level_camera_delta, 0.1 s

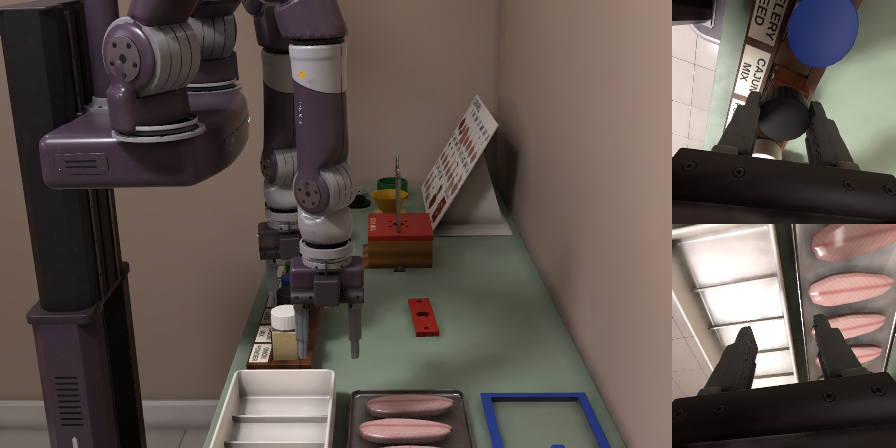R -25 508 1039, -1 100 1, 100 1 -2, 58. L -92 542 1308, -1 100 0, 99 1 14, 46. Base. Camera 649, -1 31 95, 100 3 0

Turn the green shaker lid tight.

R500500500 L500501500500557500497 B500500500
